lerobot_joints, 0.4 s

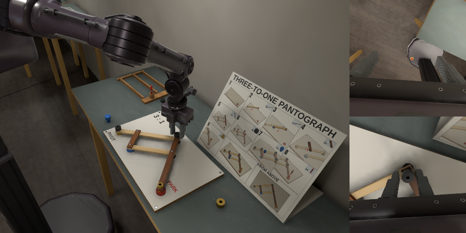R joints 67 79 -100 91 -58 -5 99, 380 -466 58, 0 0 -100, 5 -100 0, 32. L joints -29 130 34 116 -72 29 143, 429 291 355, 0 0 -100, 0 -100 0, 110. Torso joints 889. Base. Camera -227 -935 704, 63 50 -60, 61 -79 -1
{"right_j1.pos": 67.5, "right_j2.pos": 78.6, "right_j3.pos": -100.3, "right_j4.pos": 91.4, "right_j5.pos": -57.6, "right_j6.pos": -5.1, "right_j7.pos": 99.1, "right_grip.pos": 29, "left_j1.pos": -29.4, "left_j2.pos": 129.8, "left_j3.pos": 34.5, "left_j4.pos": 116.1, "left_j5.pos": -72.0, "left_j6.pos": 29.3, "left_j7.pos": 142.5, "left_grip.pos": 100, "t1.pos": 889.3, "forward.pos": 0.0, "left.pos": 0.0, "turn_left.pos": 0.0}

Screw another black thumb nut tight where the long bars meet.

{"right_j1.pos": 70.8, "right_j2.pos": 78.3, "right_j3.pos": -104.2, "right_j4.pos": 91.3, "right_j5.pos": -57.2, "right_j6.pos": -4.6, "right_j7.pos": 50.4, "right_grip.pos": 29, "left_j1.pos": -29.4, "left_j2.pos": 129.8, "left_j3.pos": 34.4, "left_j4.pos": 116.1, "left_j5.pos": -72.0, "left_j6.pos": 29.2, "left_j7.pos": 142.5, "left_grip.pos": 100, "t1.pos": 889.5, "forward.pos": 0.0, "left.pos": -0.1, "turn_left.pos": 0.0}
